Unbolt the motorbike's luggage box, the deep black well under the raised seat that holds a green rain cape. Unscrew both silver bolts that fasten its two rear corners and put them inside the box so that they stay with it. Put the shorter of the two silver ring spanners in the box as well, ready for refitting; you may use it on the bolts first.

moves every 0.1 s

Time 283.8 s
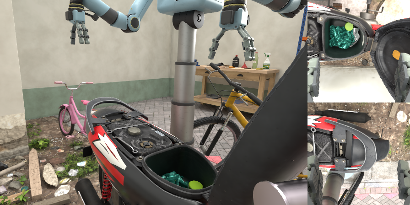C513 R411490499501600500432501573104e465458551 L558503414499600501568501427104e627448455

L500500500500500500460
L498500501500499500460
L496501502500497501460
L492502503501494501460
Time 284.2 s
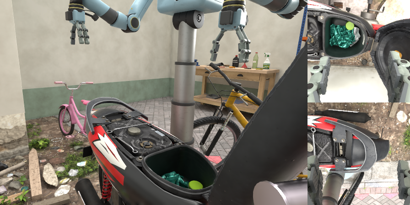C513 R411490499501600500432500573104e465458551 L557503414499600501571502429076e626449455

L487503504501491502460
L481504505501488503460
L477506507502485503470
L474506508503482503500
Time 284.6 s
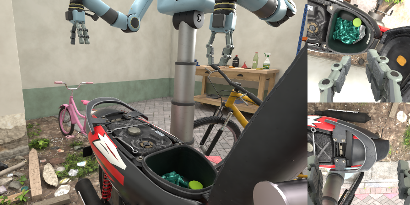C513 R411490499500600500432500573104e465458551 L550505416495600503581506442026e618456459

L472507508503481503500
L471507508503481503500
L471507508503482503500
L471507508504482503500
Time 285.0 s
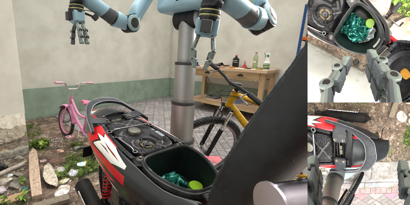C513 R411490499500600500432500573104e465458551 L535509420489599506595512471024e605464465

L470508508505482503500
L469508509505482503500
L468508509505482503500
L468507509506482503500
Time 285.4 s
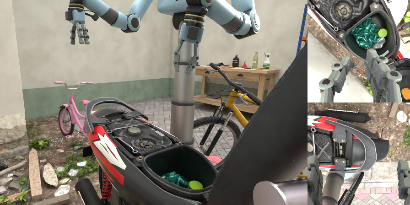C513 R411490499500600500432500573104e465458551 L521512424483598511598518499024e592468469

L467507510506482502500
L467509510507482501500
L465509510508483502500
L464508510508483502500
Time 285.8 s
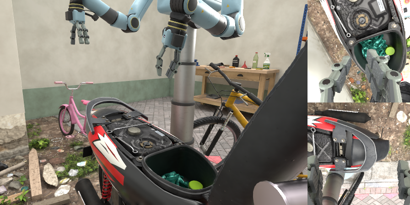C513 R411490499500600500432500573104e465458551 L508516427478596516595518524024e579469472

L464508511508483501500
L462509511509483500500
L461510511510484499500
L460510511510484499500
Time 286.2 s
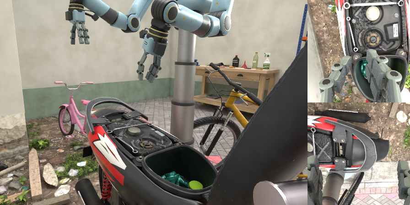C513 R411490499500600500432500573104e465458551 L489521433473593525584510552024e564467473

L460509511510485499500
L464508510509487499500
L470507509507489499500
L478505507505492499500
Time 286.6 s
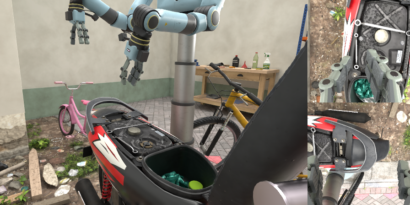C513 R411490499500600500432500573104e465458551 L475524437470590531574501567024e551463471

L485503504504495499500
L492502502502497500500
hold
hold
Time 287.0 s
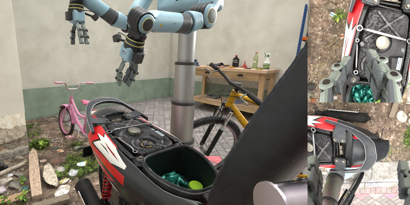C513 R411490499501600500432500573104e465458551 L471525438469589533571498571024e548461470

hold
hold
R500501500 L500501500
R500505501e500506500 L500506500e499506499
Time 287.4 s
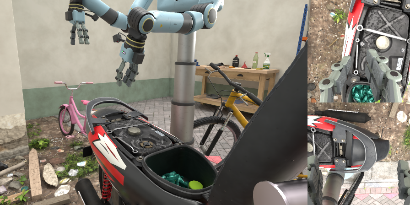C513 R411490499501600500432501573104e465458551 L471526438469589533571498571024e548461470

R501512501e500513500 L500512500e499513499
R501518500e500519500 L500517500e500519500
R500522500e500521500 L500521500e500520500
R500526500e501522501 L500526500e499520499
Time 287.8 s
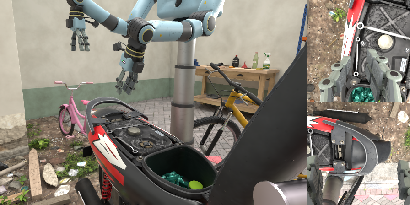C513 R411499499501600500432500573104e466465552 L471535438469589533571498571024e548468470

R500524500e501521501 L500524500e499520499
R501520500e500521500 L501520500e500520500
R501519500e500520500 L501519500e500520500
R501518501e500520500 L501519501e500520500
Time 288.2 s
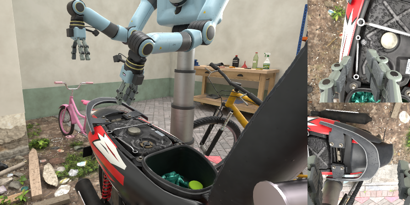C513 R411509499501600500432501573104e466474552 L471544438469589533571498571024e548477470

R500519501e500520500 L500519501e500520500
R500518500e499520500 L500518500e500520500
R500519500e500520500 L500519500e500520500
R500519500e500520500 L500520500e500520500
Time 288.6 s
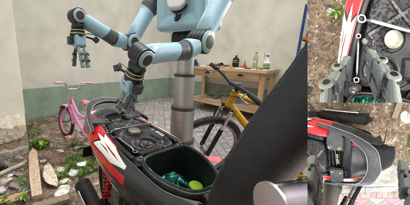C513 R411518499501600500432501573104e466483552 L471553438469589533571498571024e548485470

R500520500e500520500 L500520501e500520500
R500519500e500520500 L500518501e500520500
R501518501e500520500 L500518500e500520500
R501519501e500521500 L501520500e500520500
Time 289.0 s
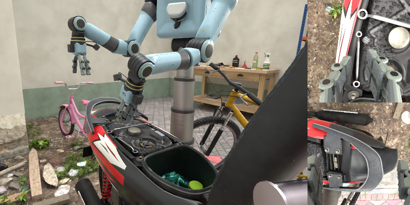C513 R411526500501600500432501573104e466492552 L471561438469589533571498571024e548494470

R500520500e500520500 L501520500e500521500
R500518500e499520499 L500518500e500521500
R500513500e498520498 L500513500e500521501
R500507500e499513499 L500507500e500515501
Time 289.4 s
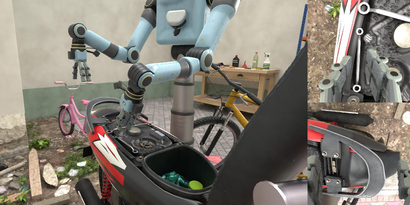C513 R411533499501600500432501573104e465501552 L471568438469589533571498571024e548503470

hold
hold
hold
hold
hold
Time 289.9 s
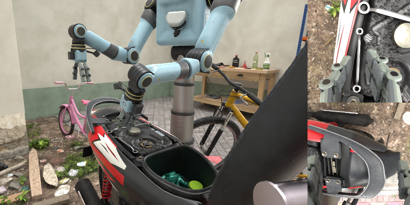C513 R411533499500600500432501573104e465502551 L471569438469589533571498571024e548505470

L499503502
L498507504
L495513506
L494518507499501499500
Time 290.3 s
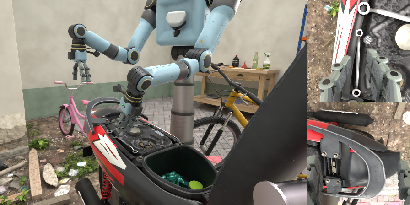C513 R411533499501600500432500573104e465502551 L470572439469589533571498571024e547504471

L494520507
L494519506
L496516505
L498512503
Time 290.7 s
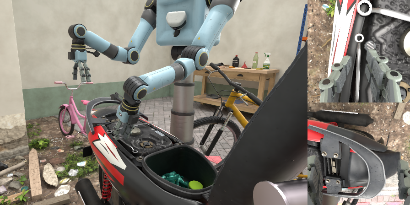C513 R411533499500600500432500573104e465502551 L467580442471590533571498570024e543502470

L500508502
L500505501
hold
L500500500
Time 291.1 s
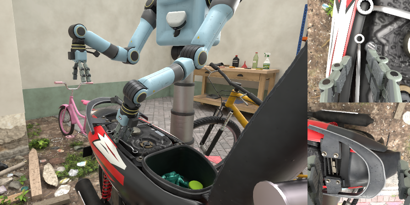C513 R411533499501600500432501573104e465502551 L467583442470590533571498570024e542501469

hold
hold
L500500500500500500476
hold
hold
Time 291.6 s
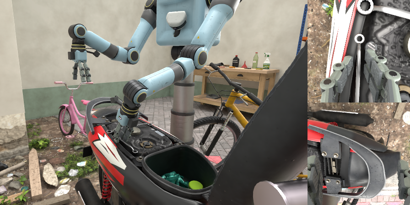C513 R411533499501600500432501573104e465502551 L467583442470590533571498570014e542501469

hold
hold
hold
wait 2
L500497500
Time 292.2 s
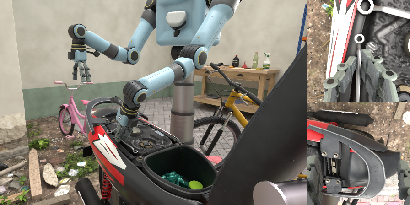C513 R411533499501600500432501573104e465502551 L467583442470590532571498570006e542501469

L501494500
L503490498500501500500
L506489496501502501500
L510489492502504503500
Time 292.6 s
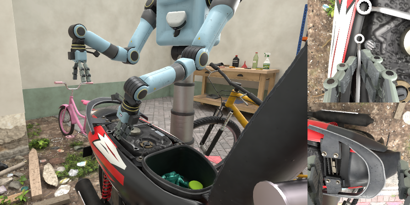C513 R411533499501600500432501573104e465502551 L468579441470590533572499569006e544502470

L514490490503506503500
L517492488504507504500
L516495488504507504500
L513497490503505503500
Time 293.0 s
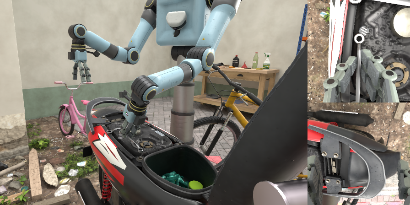C513 R411533499501600500432501573104e465502551 L475576436469586540579500562006e548503465

L509498494502503502500
L504498498501502501500
L501499499
hold
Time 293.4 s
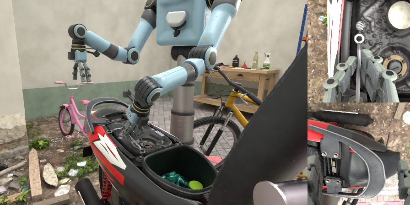C513 R411533499501600500432501573104e465502551 L477576435468584543581500559006e549502462

hold
L501502500501501501500
L501505500502501502500
L500506500
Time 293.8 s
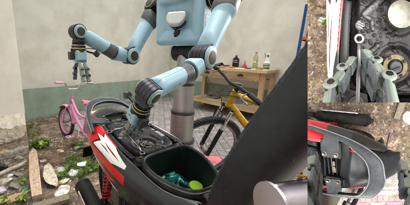C513 R411533499501600500432501573104e465502551 L477577435468583545581500558006e549501461

L499506501501500501500
L500505501
L500504501
L499502502
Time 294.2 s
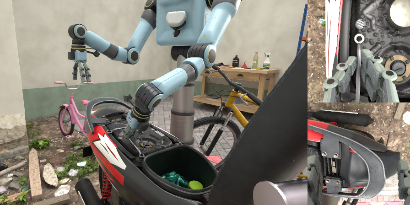C513 R411533499501600500432501573104e465502551 L477579435467583546581500558006e548500460

L498501503
L498500502
L498500501
L497500500500500500500
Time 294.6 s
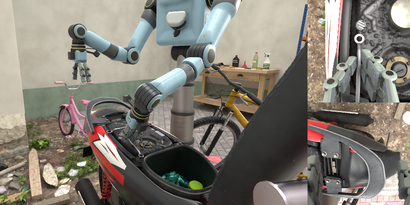C513 R411533499501600500432500573104e465502551 L476580435467583545581500558006e547500460

L498501500499501499500
L501503501497502498500
L503505503494504497500
L505506504494504497500
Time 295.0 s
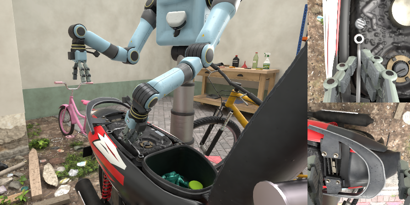C513 R411533499501600500432500573104e465502551 L476581435470585543583500556006e546500461

L504505503496503498500
L500504501498499498500
L495502498499494498500
L493501497500491499500
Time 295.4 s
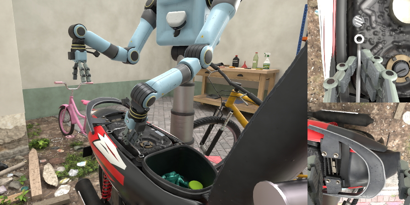C513 R411533499501600500432500573104e465502551 L476583436473588538582500557006e545500463

L493501496501491500500
L494500495501491500500
L495500494501491500500
L498500496
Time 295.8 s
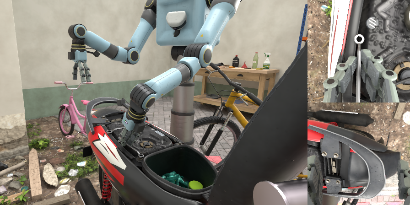C513 R411533499501600500432501573104e465502551 L473584434469588536574499568006e544499462

hold
hold
hold
L503495502504504504500
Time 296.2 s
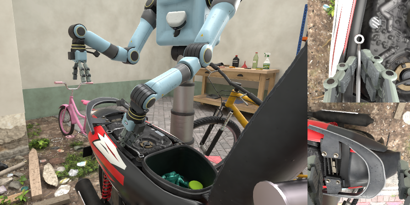C513 R411533499501600500432501573104e465502551 L473584434468587537574499568006e545499462

L507491503508508508500
L508491503508509508500
L507492503507508507500
L503495503504505504500
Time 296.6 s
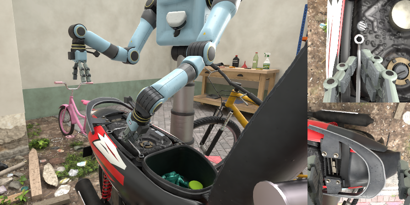C513 R411533499501600500432500573104e465502551 L476580435464579550581501558006e546498457

L500498503
L499500503
hold
L498500502
